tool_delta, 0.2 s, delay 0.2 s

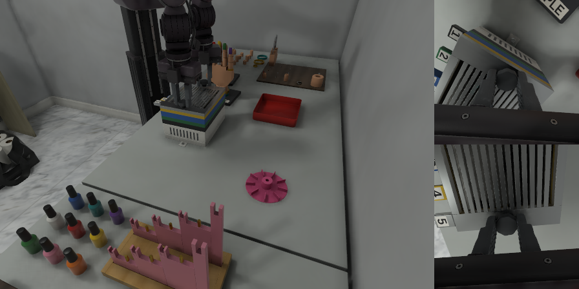R -103 350 661, 0 100 1, 93 1 -36, 26. L -46 354 811, 0 100 0, 99 0 12, 26. Base. Camera 495, 0 61 79, 100 0 0

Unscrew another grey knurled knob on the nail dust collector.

R498499503499498396474 L501499500500500398474 B500500500
